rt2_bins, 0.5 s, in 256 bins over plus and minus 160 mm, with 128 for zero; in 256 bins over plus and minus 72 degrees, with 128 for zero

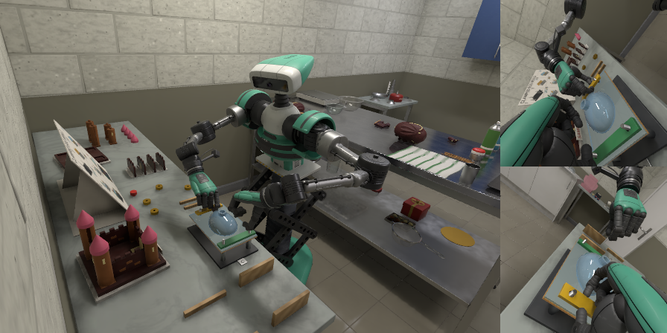R 518 198 67, -1 17 -98, -1 98 18, 9, tips 17 30 107, 18 62 109, 6 45 62, -10 43 56, -22 41 51. L 519 366 127, 39 -13 -91, -4 99 -16, 16, tips 17 -26 107, 17 -69 108, 6 -44 74, -10 -40 66, -21 -39 60. Base. Camera 920 924 658, -55 -71 -45, -81 58 7

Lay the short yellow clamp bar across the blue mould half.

0 128 126 147 128 128 128 217 128 121 130 126 139 131 128 128 128 128 128 128 128 128 128 128 128 128 128 128 128 214 128 128 128 128 128 128 128 128 128 128 128 128 128 128 128 128 128 128
